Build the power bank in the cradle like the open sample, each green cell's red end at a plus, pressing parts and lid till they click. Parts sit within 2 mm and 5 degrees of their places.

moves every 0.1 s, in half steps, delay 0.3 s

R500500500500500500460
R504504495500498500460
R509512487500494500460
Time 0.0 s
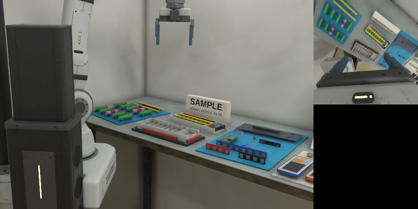C515 R513533601500600500600500493110e442475541

R521524470500488500460
R534538452500482500460
R545554436500476500460
R554564423500470500460
R557568417500468500460
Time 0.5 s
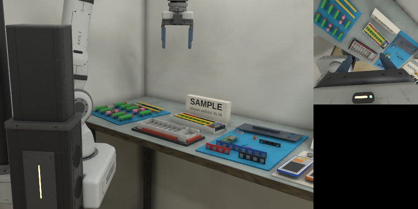C515 R517538595500600500600500501075e442475540

R558568415498468499460
R558568418498468499468
R558570418498466499500
R560570417498466499500
R560568417498468499500
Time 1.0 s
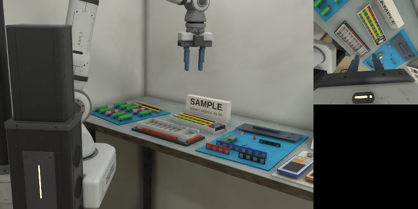C515 R533557573500600500595500530030e449476539

R560570417498468499500
R560570417500468500500
R560570417500468500500
R560570417500466497500
R556564424500468497500
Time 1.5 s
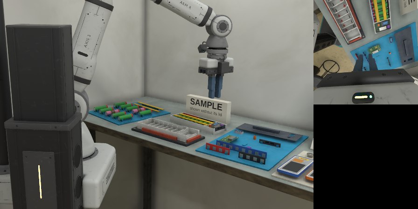C515 R549576550499600500581501558016e465480537

R548556433498474499500
R536542449498480499500
R523526467498486499500
R513512485
R507506495
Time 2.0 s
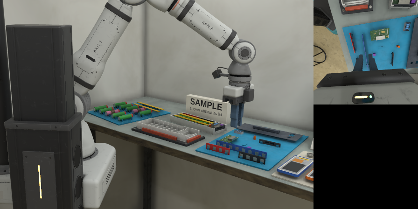C515 R563592531499600500563500577016e482488531

hold
R500498500
hold
hold
hold
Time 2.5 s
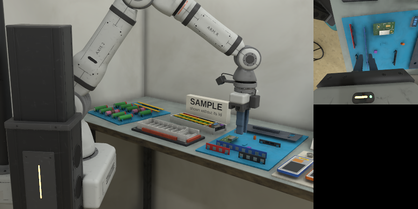C515 R565594529500600500561500579016e484489530

R500512500
R499526502
R500542503
R502548501
R502542501
R502528501
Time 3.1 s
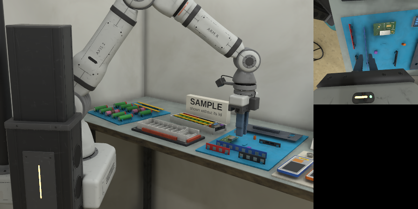C515 R564598529500600500561500579016e486491531

R499514502
hold
hold
R500498500500500500484
hold
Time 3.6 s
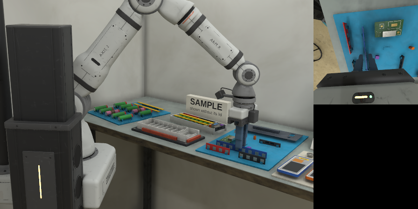C515 R565606529500600500561500579016e489493531

hold
hold
hold
hold
hold
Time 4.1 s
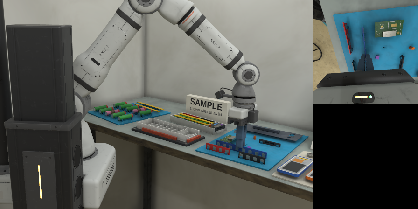C515 R565606529500600500561500579002e489493531

hold
R500488500
R499474502
R485468508
R470472519
R447476533
R425482546500502500500
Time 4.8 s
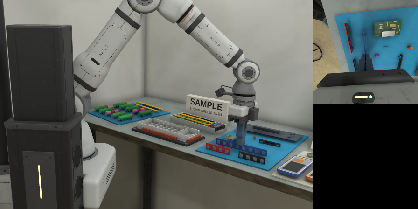C515 R564602530500600500561500579002e486491531

R407486557
R399488563500502500500
R395490565
R392490565502502501500
R395492565502504501500
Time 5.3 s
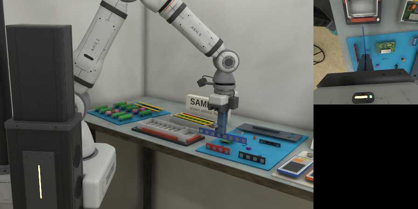C515 R545597541501600500562500578002e469482536

R395494565
R395494565
R399492563502502501500
R414494552
R435498541
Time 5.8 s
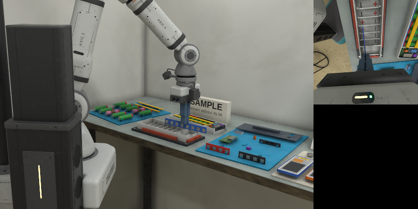C515 R516595559501600500564500577002e447476537

R459504525
R480510514
R495510506
R499504502
hold
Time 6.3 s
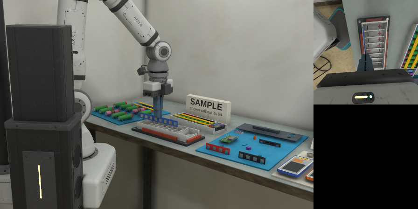C515 R498595570501600500564500576002e438474536

hold
hold
hold
hold
R500508503503502503500
R500516503506502505500
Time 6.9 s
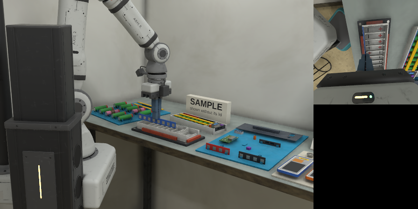C515 R498596570500600500564500576002e438474536

R502516501
R500514500500500503500
R501508498
R504504498
R501502498498500496500
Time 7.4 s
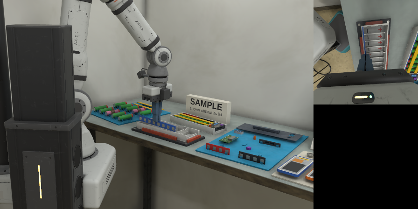C515 R498599571497600503565500576002e442475538

R499504502495500493500
R497504500
R498504499
R500506500
R499510502
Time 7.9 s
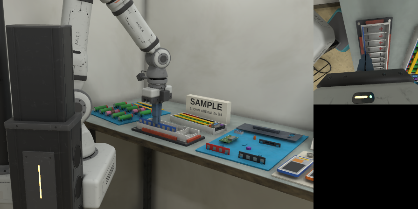C515 R498600571500600500565500576002e442475538

R499512502
R500512500
R500508500
hold
hold
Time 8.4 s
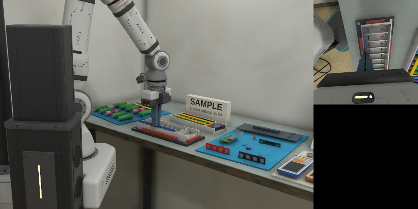C515 R498603571500600501565500576002e444475539

R500500500498500499510
R500500500500500500508
hold
R501500498500500500500
R500500500
hold
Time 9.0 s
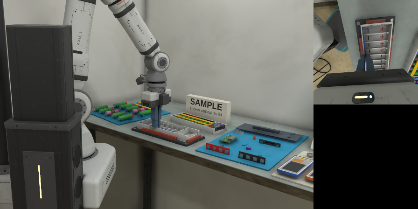C515 R498604571500600500565500576009e444475540

hold
hold
R500488500
R501476498
R511470491
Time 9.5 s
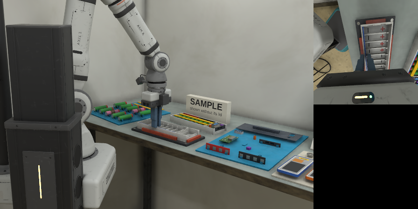C515 R498604571500600500565500576009e444475540

R524474481500498500507
R543484466
R558492449
R575496435500498500500
R586498426
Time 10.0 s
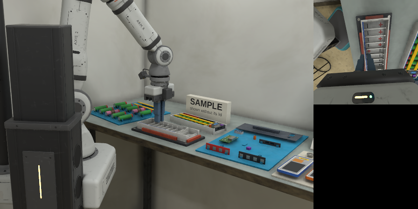C515 R503597566500600501564499577010e442475537

R591498423498498499500
R591498423498496499500
R590496422
R590496422497498500500
R579498431497498500500
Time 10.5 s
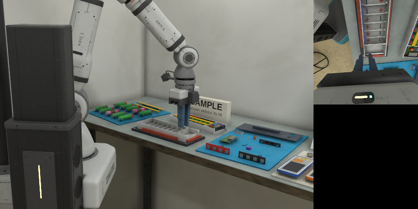C515 R526596547500600501563499578016e456477536

R567500445498498499500
R547500461498498499500
R530498475498498499500
R513498488
R503500497
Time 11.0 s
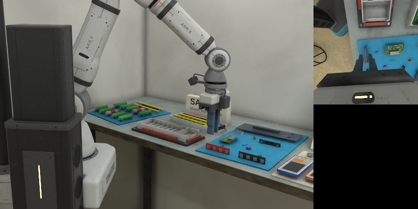C515 R545596530499600500561500579016e470482531

hold
hold
hold
hold
hold
R500510500
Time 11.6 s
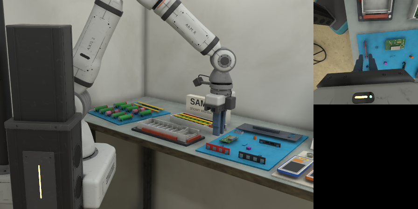C515 R547596529500600500561500579016e471483531

R500522500
R502536501
R500542500
R500536500
R501524498
R500510500
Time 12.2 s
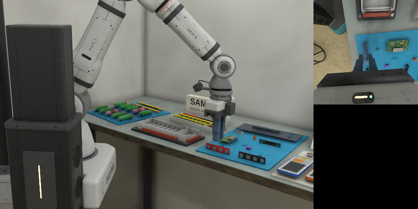C515 R547603529500600500561500579016e475485531

hold
R500500500
R500500500500500500484
R500500500
hold
hold
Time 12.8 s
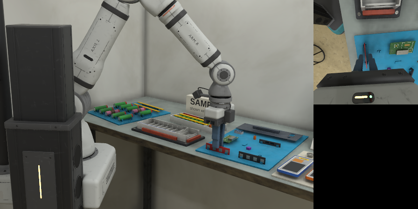C515 R547606529500600500561500579016e477486531

hold
hold
hold
hold
R500488500
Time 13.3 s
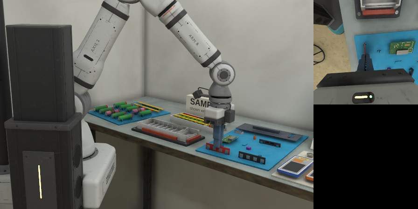C515 R547606529500600500561500579002e477486531

R499474502
R491468513
R481470528
R464478551500502500500
R449482567
R439486585500502500500
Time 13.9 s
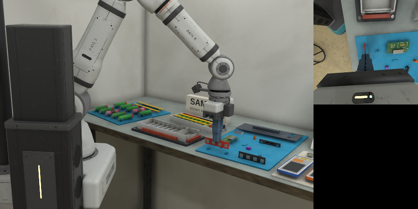C515 R545600532500600500561500579002e472483532

R431488594
R427490598502502501500
R427490598
R427492598502504501500
R426494600
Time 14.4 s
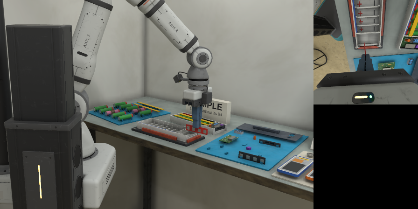C515 R528596555500600500562500578002e458478538

R429494600
R431494594502502501500
R443494580
R454498561503502500500
R473506537
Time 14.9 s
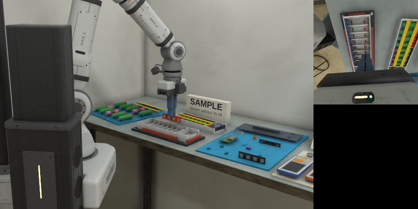C515 R508594581500600500564500577002e448476543

R486512519
R496510507
R500504503
hold
hold
